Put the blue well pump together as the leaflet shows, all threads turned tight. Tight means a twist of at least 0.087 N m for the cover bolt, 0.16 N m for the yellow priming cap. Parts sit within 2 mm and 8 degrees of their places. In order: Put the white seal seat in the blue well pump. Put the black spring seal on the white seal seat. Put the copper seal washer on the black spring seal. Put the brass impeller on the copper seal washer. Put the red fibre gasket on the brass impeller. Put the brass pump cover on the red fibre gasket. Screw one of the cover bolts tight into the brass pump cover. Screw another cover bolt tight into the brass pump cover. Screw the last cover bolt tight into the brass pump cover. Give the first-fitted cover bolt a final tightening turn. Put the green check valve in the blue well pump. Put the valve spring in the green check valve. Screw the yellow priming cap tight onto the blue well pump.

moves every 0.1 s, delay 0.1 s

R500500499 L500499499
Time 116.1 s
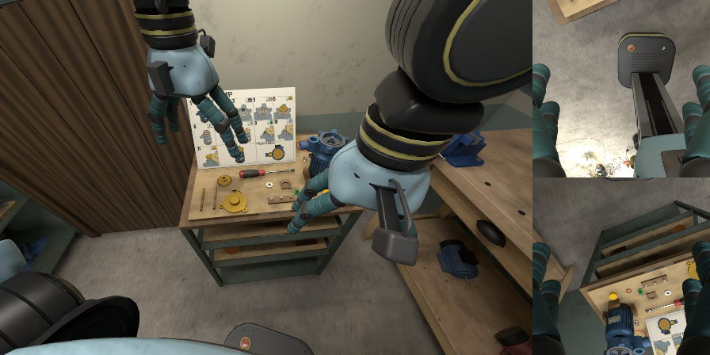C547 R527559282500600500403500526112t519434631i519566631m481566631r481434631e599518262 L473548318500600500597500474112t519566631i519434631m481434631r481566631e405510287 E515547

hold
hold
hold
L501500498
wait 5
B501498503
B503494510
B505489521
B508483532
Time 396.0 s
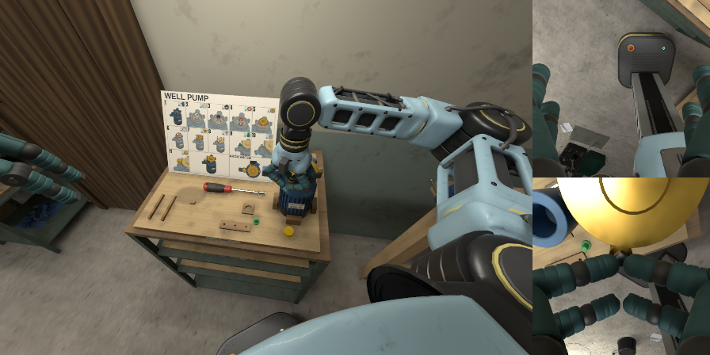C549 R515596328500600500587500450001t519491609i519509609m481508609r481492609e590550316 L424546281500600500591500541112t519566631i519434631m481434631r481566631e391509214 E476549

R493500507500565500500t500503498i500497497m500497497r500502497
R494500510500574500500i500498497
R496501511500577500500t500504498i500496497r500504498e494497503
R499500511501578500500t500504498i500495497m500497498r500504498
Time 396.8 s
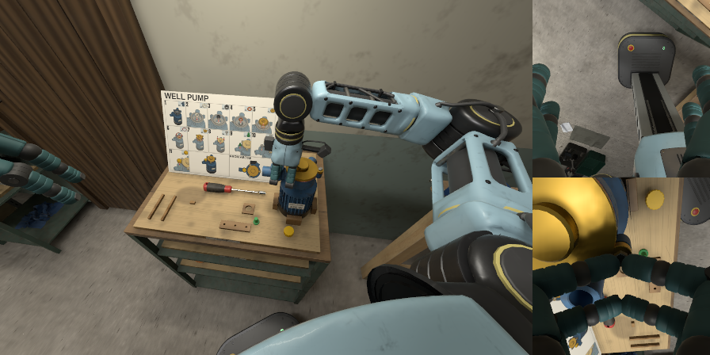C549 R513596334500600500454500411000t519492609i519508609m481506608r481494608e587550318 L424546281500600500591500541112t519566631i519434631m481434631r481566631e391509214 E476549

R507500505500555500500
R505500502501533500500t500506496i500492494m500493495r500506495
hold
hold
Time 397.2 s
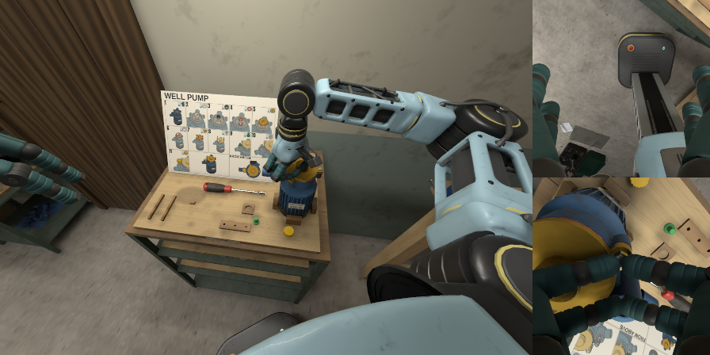C549 R515596336500600500413500450000t519492609i519508609m481506607r481494607e588549317 L424546281500600500591500541112t519566631i519434631m481434631r481566631e391509214 E476549

hold
hold
R500500499500498500500t500505496i500493495m500495496r500505496
R499500498500494500500t500502499i500498499m500498499r500502499
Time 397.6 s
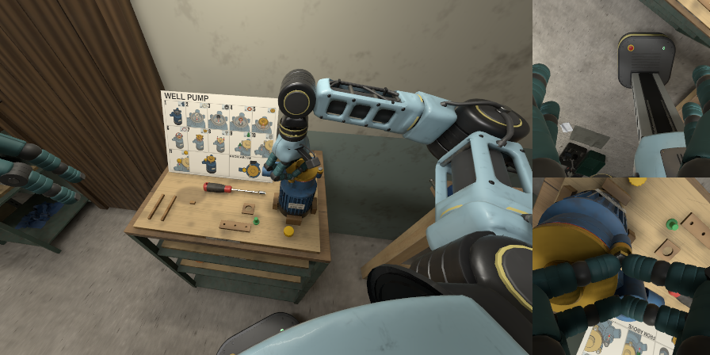C549 R515596336500600500412500452000t519492609i519508609m481506607r481494607e588549317 L424546281500600500591500541112t519566631i519434631m481434631r481566631e391509214 E476549

R497500496500475500500t500499500i500501500m500501500r500499500
R495500494500453500500t500496500i500504500m500503500r500497500
R493500491500436500500t500494500i500506500m500505500r500495500
R494500489500428501500t500496500m500505500r500495500
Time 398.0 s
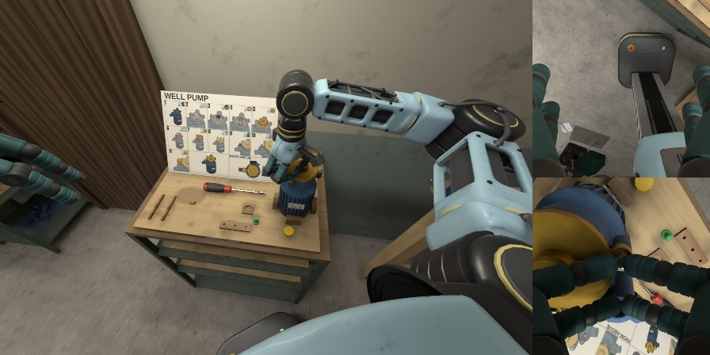C549 R514596335500600500437500422007t519488609i519511609m481509608r481491608e587550318 L424546281500600500591500541112t519566631i519434631m481434631r481566631e391509214 E476549

R496499487500425501500t500498500m500505500e497501501
R498499487500423501500i500501500m500503501r500497501e499499500
R501499487500423500500m500502501e501497499
R503500487500423500500r500498501
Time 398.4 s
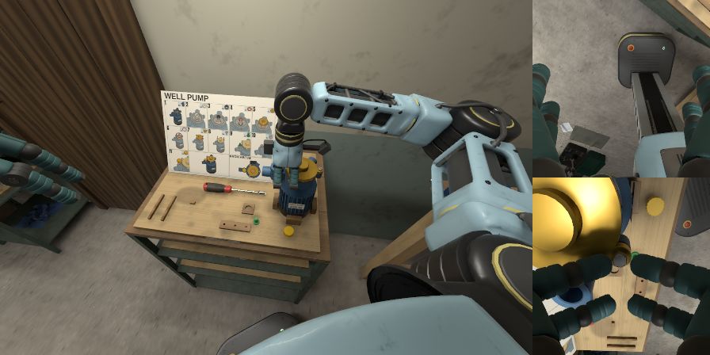C549 R513596331500600500513500401012t519486609i519514609m481513609r481487608e587550318 L424546281500600500591500541112t519566631i519434631m481434631r481566631e391509214 E476549

R506500488500423500500
R507500489500427500500
R506499492500446500500
R504499495500468500500
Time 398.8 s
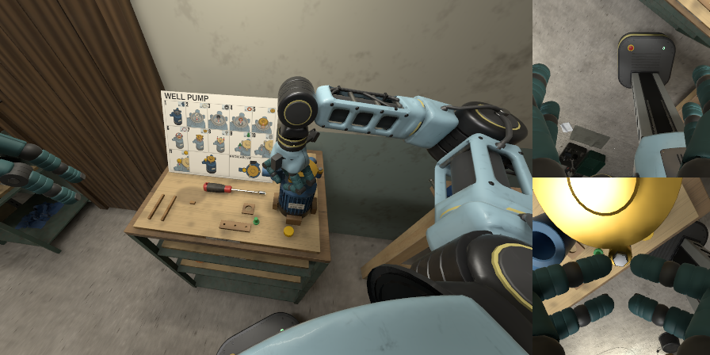C549 R514596328500600500579500438012t519486609i519514609m481513609r481486609e589551317 L424546281500600500591500541112t519566631i519434631m481434631r481566631e391509214 E476549

hold
R501500499
hold
hold
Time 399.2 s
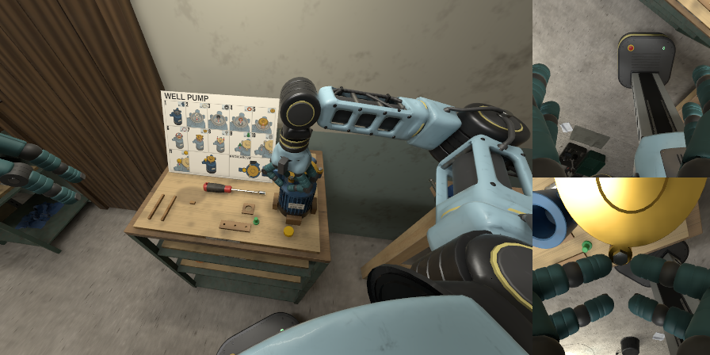C549 R515596328500600500586500448012t519486609i519514609m481513609r481486609e590551316 L424546281500600500591500541112t519566631i519434631m481434631r481566631e391509214 E476549

hold
R501499499500498500500t500505500i500495500m500495500r500505500
R501499498500496500500
R501499498500496500500t500505500i500495500m500495500r500505500
R500500499500501500500t500505500i500495500m500495500r500505500
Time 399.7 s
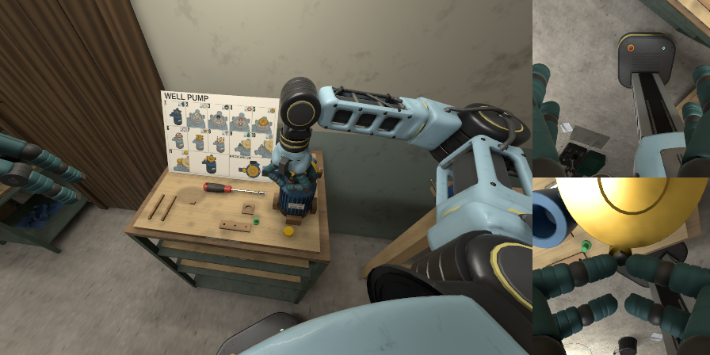C549 R515596328500600500587500451003t519491609i519510609m481509609r481490609e590551316 L424546281500600500591500541112t519566631i519434631m481434631r481566631e391509214 E476549

R497500501500523500500t500499500i500495500m500495500r500505500
R495500504500546500500t500500499i500499500m500499500r500501500e493499504
R494501507500565500500t500503497i500497497m500498497r500502497e493497504
R494500510500574500500t500504498m500497497r500503497
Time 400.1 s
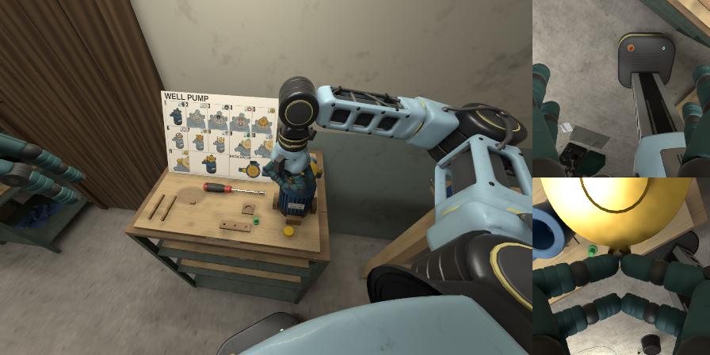C549 R514596329500600500564500423001t519491609i519508609m481507609r481493609e588551317 L424546281500600500591500541112t519566631i519434631m481434631r481566631e391509215 E476549

R496500511500578500500i500497497m500497497
R499500512501579500500t500504498i500496497
R502500512501580500500i500495496m500496497r500504497
R504500511501580500500i500494496e499497500
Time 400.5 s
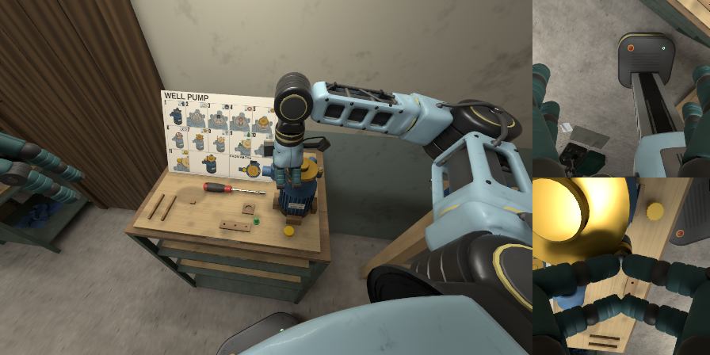C549 R513595333500600500485500401000t519492609i519508609m481506608r481494608e587550318 L424546281500600500591500541112t519566631i519434631m481434631r481566631e391509214 E476549

R507500510500580500500
R508500508500575500500t500505497i500493495m500495496r500505496
R507500505500555500500
R505500502501533500500t500506496i500492494m500494495r500506495
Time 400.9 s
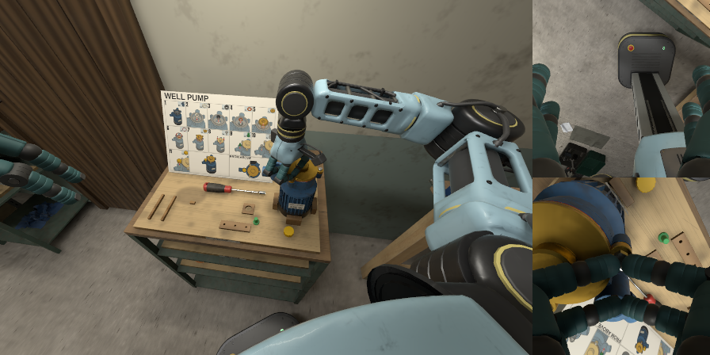C549 R514596336500600499419500441000t519492609i519508609m481506607r481494607e588550317 L424546281500600500591500541112t519566631i519434631m481434631r481566631e391509214 E476549

hold
Ri500491493m500493495r500507495
R501500498500501500500
hold
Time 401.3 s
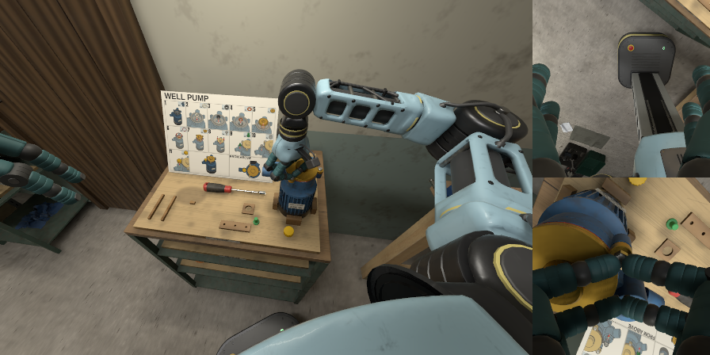C549 R515596336500600500412500452000t519492609i519508609m481505607r481494607e588550317 L424546281500600500591500541112t519566631i519434631m481434631r481566631e391509214 E476549

Rt500505497i500493495m500495497r500505497
R500500498500498500500t500502499i500498498m500498499r500502499
R500500498500494500500t500499500i500501500m500501500r500499500
R497500496500475500500t500496500i500503500m500503500r500497500
R495500493500453500500t500494500i500505500m500505499r500495499
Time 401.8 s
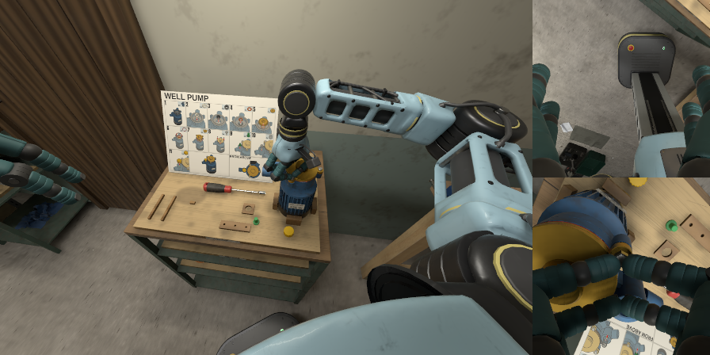C549 R515596336500600499416500446002t519491609i519509608m481507608r481492608e588550317 L424546281500600500591500541112t519566631i519434631m481434631r481566631e391509214 E476549

R493500491500436501500t500496500m500505499e494500503
R493499489500428501500t500498500m500505500r500496500e496498502
R495499488500425501500m500503501r500497501e498497501
R498499487500423500500m500502502r500498502
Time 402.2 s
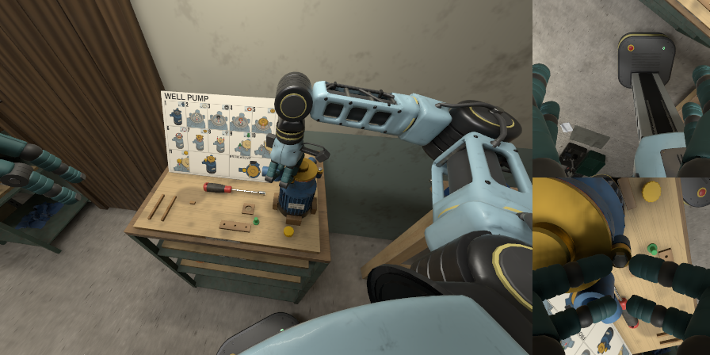C549 R513596333500600500472500404011t519486609i519513609m481512607r481488607e587550318 L424546281500600500591500541112t519566631i519434631m481434631r481566631e391509214 E476549

R501499487500423500500
R504500487500423500500m500501501r500499501
R506500488500423500500
R508500489500427500500
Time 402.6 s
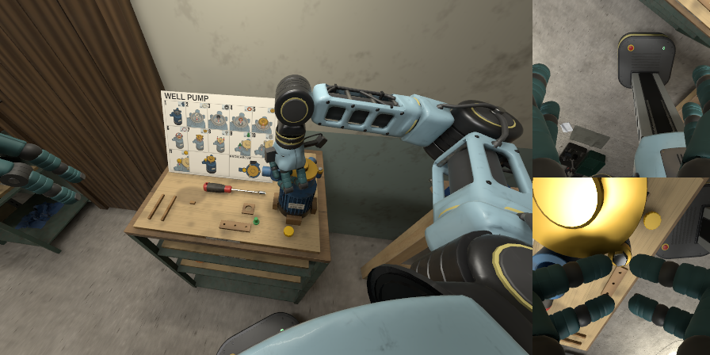C549 R513596329500600500552500415011t519486609i519513609m481513609r481487609e588550317 L424546281500600500591500541112t519566631i519434631m481434631r481566631e391509214 E476549

R506499492500446500500
R504500495500468500500
R502499498
hold
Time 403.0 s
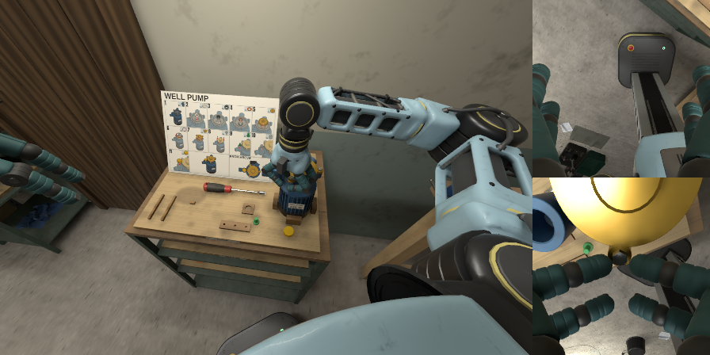C549 R515596328500600500585500447011t519486609i519513609m481514609r481486609e589551316 L424546281500600500591500541112t519566631i519434631m481434631r481566631e391509215 E476549

hold
hold
Rt500505500i500496500m500495500r500505500
hold
Rt500505500i500496500m500495500r500505500
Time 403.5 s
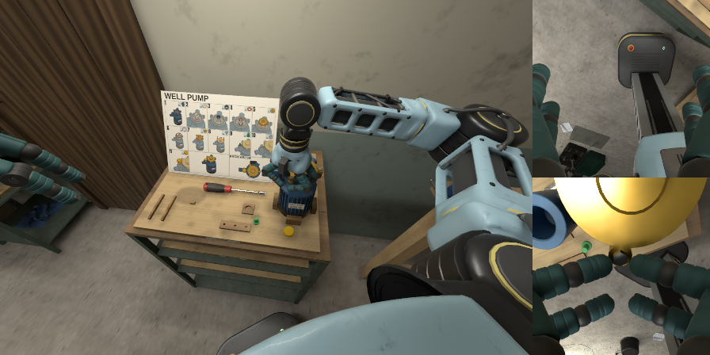C549 R515596328500600500586500448007t519489609i519512609m481512609r481489609e590551316 L424546281500600500591500541112t519566631i519434631m481434631r481566631e391509214 E476549

R500500499500503500500t500505500i500496500m500495500r500505500
R497500501500523500500t500499500i500496500m500495500r500505500e496497502
R495500504500546500500t500499500i500496500
R494500507500564500500t500502499i500498499m500498499r500501499
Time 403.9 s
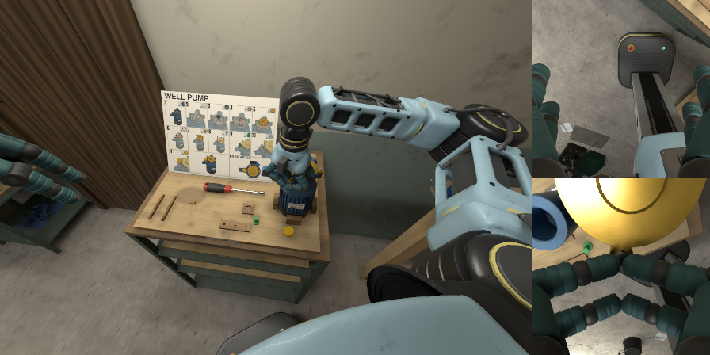C549 R514596328500600500579500439001t519491609i519508609m481507609r481493609e589551317 L424546281500600500591500541112t519566631i519434631m481434631r481566631e391509214 E476549

R494501509500573500500t500504498i500497498m500497497r500503497
R496501511500576500500t500505497i500497497m500496496r500504496e494498503
R499501512501578500500t500505497i500495496m500496496e496498502
R502500511501578500500m500495496r500505496e500496500
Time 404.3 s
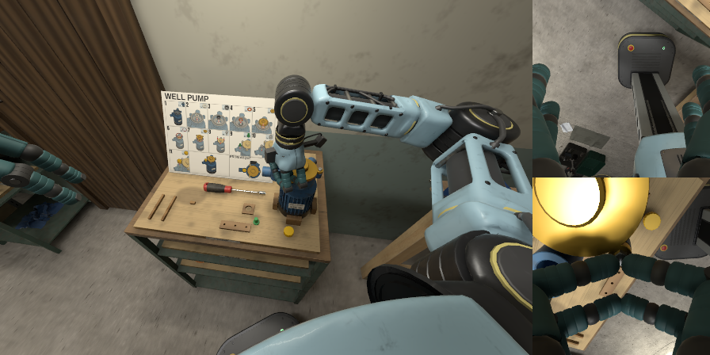C549 R513596331500600499515499401001t519492609i519508609m481506609r481494609e587550318 L424546281500600500591500541112t519566631i519434631m481434631r481566631e391510214 E476549

R504500511501578500500t500505497i500494495
R507500510501578500500
R508500508500574500500t500506496i500492494m500494495r500506495
R507500505500555500500
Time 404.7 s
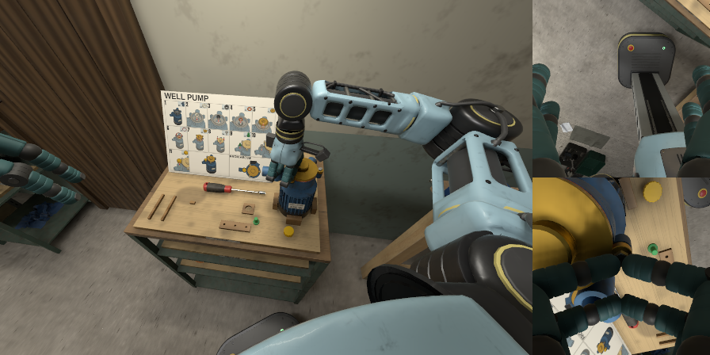C549 R514596335500600500437500423000t519492609i519509609m481506608r481494608e588550317 L424546281500600500591500541112t519566631i519434631m481434631r481566631e391509214 E476549

Ri500491494m500493495r500507495
R502500500501514500500
R501500499
hold
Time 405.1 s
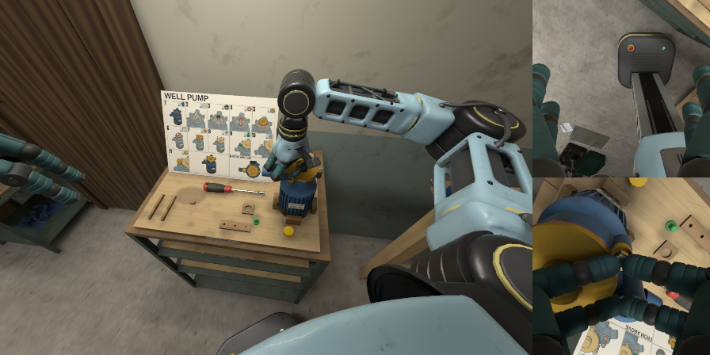C549 R515596336500600500413500451000t519492609i519508609m481505608r481494608e588550317 L424546281500600500591500541112t519566631i519434631m481434631r481566631e391509214 E476549

hold
hold
R500500498500499500500t500505497i500493495m500494496r500506496
R499500498500494500500t500502499i500497498m500498499r500502499
R497500496500475500500t500499500i500501500m500501500r500499500
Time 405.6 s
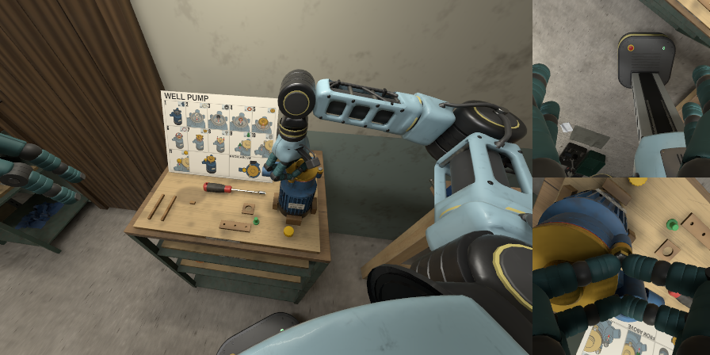C549 R515596336500600500413500451000t519492609i519508609m481506608r481494608e588550317 L424546281500600500591500541112t519566631i519434631m481434631r481566631e391509214 E476549

R494500493500453501500t500496500i500504500m500503500r500497500e496498502
R493500491500436501500t500494500i500506500m500505499r500495499
R494500489500428501500t500494500m500506500r500494500
R496500488500425500500t500497500
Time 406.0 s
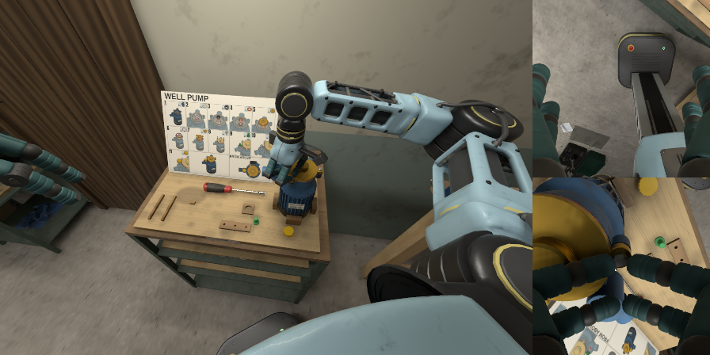C549 R513596334500600500453500412011t519486609i519513609m481510608r481489608e587550318 L424546281500600500591500541112t519566631i519434631m481434631r481566631e391509214 E476549

R499499487500424500500i500501500m500503501r500497501
R501499487500423500500t500501500e501500499
R503499487500423500500e504500498
R506500488500423500500m500501500e507499496
